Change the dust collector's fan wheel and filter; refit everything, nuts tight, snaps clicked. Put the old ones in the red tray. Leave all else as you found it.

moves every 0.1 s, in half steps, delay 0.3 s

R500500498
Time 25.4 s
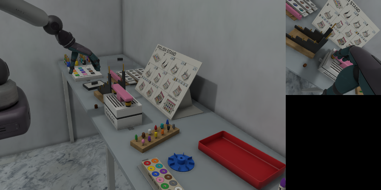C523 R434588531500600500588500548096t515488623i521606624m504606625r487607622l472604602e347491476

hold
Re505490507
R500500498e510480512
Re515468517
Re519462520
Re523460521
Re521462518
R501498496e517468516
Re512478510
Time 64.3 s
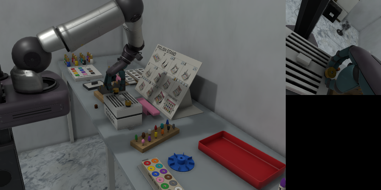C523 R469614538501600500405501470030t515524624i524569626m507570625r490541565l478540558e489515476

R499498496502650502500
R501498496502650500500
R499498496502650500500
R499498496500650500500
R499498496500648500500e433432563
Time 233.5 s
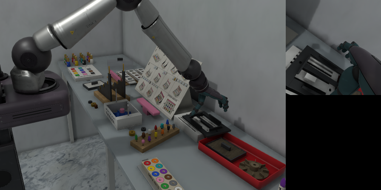C523 R569621492500600500591500541096t514467609i522625610m504629609r486624609l469611597e487505463

R496502499t500512509i500489509m500488510r500489509l501495505
R496504499t500511508i500489508m500488509r500489508l500497502
Rt500507504i500496503m500494504r500495503
R498504500500502500500i500495503m500494503r500496503
R498504500t500503502i500497502r500498501
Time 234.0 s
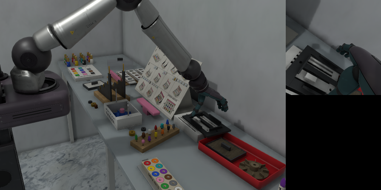C523 R569621492500600500591500541096t515474615i521618616m504619618r488619614l472611598e487505462

R498504500t500499500i500498501m500498501l499503498
R496504499t500501499i500495502m500497501
R496504499t500499499i500499500m500500501
R496504499t500502501l499503498
R498504500m500501500
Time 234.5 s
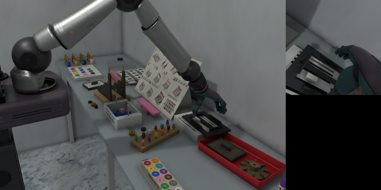C523 R569623493500600500591500541096t515480619i521612621m504612622r488613618l472608600e487505463

R498506500i500501500l500501499
R498516500
R496528499500502500500
R496536499
R498534500
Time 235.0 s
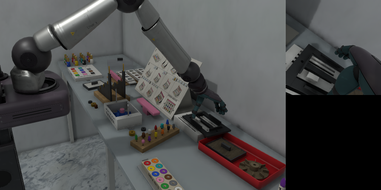C523 R569624493500600500591500541096t515482620i521612621m504612622r488613618l472610598e488506462

R498524498
hold
hold
Rt500504502i500495503m500495503r500495503l500495504
Rt500505503
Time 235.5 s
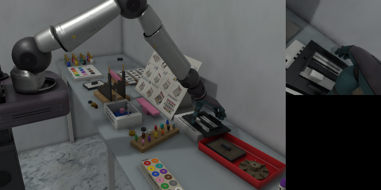C523 R568630493500600500592500540096t515482620i521612621m504612622r488613618l472610598e490510461

Ri500494503m500495503r500495503
R498498500t500504502i500494502m500494501r500494501l500495503
Rt500506502m500494500r500494500
Ri500501500r500495500l500497502
Rt500501500i500497501m499500500r500494500l500498501
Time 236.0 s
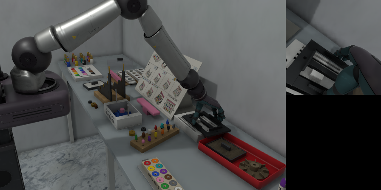C523 R568630493500600500592500540096t515486622i521607624m504607625r488608621l472605602e491511460

Rt500507502i500492502m500499500r500498501l501495502
Rt500514504i500489503m500496501r500497501
Rt500521505i500489503m500495501r500497501
Rr500498500
Ri499489502
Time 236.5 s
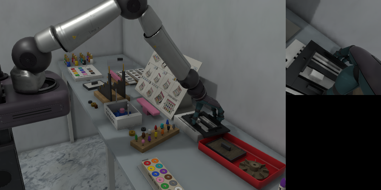C523 R568630493500600500592500540096t515487623i521602625m504603625r488602621l472599605e491511460

hold
Rt499519504r500497501
hold
hold
R498478500
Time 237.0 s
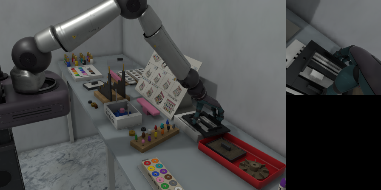C523 R568630493500600500592500540096t515488623i521602625m504603626r487602621l473597606e491510461

R496456499
R490432500
R478420500
R451412499
R425412500
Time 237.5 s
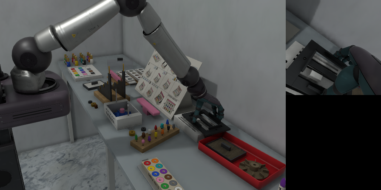C523 R568627493500600500592500540096t515489623i521602625m504603626r487602622l473597606e490509461

R400416499500498500500
R386424499
R376436501
R370450499
R363468502500498502500e436442453
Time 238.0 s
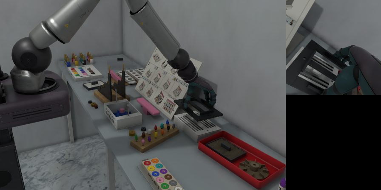C523 R556610493501600500592499540096t515489623i521602625m504603626r487602622l473597606e479493461

R361484504e447456445
R361494514e456466453
R363498527e460472474
R367498544e463476501
R371498557500498500500e465480524
